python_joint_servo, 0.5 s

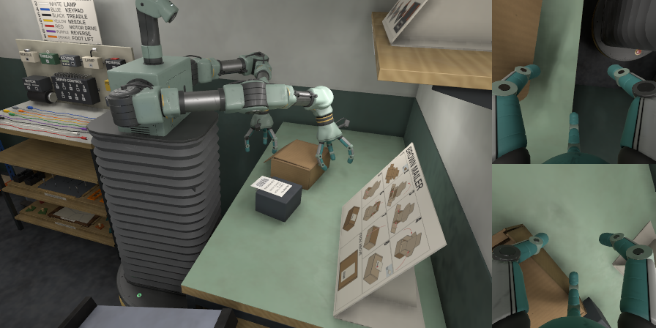R joints 95 -18 -120 34 -106 82 -70, 673 77 77, 36 -13 -93, 15 -97 19, 88, tips 0 -52 147, 45 26 147, -45 26 147. L joints 90 52 -102 133 -128 90 -95, 375 201 41, 6 -9 -99, -87 -49 -1, 113, tips 0 65 147, 56 -32 147, -56 -32 146. Torso joints 308. Base. Camera 571 -1003 645, -19 85 -49, 98 22 1
right.servo_j([1.657, -0.315, -2.092, 0.591, -1.855, 1.433, -1.229])
right.gripper.move(0.088)
right.move_thumb(0.000, -0.052, 0.147)
right.move_index(0.045, 0.026, 0.147)
right.move_middle(-0.045, 0.026, 0.147)
left.servo_j([1.574, 0.907, -1.789, 2.325, -2.239, 1.574, -1.658])
left.gripper.move(0.113)
left.move_thumb(0.000, 0.065, 0.147)
left.move_index(0.056, -0.032, 0.147)
left.move_middle(-0.056, -0.032, 0.146)
torso.move(0.308)
base.move(0.000, 0.000, 0.000)

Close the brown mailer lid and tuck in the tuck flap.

right.servo_j([1.658, -0.314, -2.092, 0.593, -1.854, 1.433, -1.229])
right.move_index(0.044, 0.026, 0.146)
right.move_middle(-0.046, 0.025, 0.147)
left.servo_j([1.545, 0.904, -1.808, 2.321, -2.277, 1.554, -1.644])
left.gripper.move(0.115)
left.move_index(0.057, -0.034, 0.146)
left.move_middle(-0.056, -0.033, 0.146)
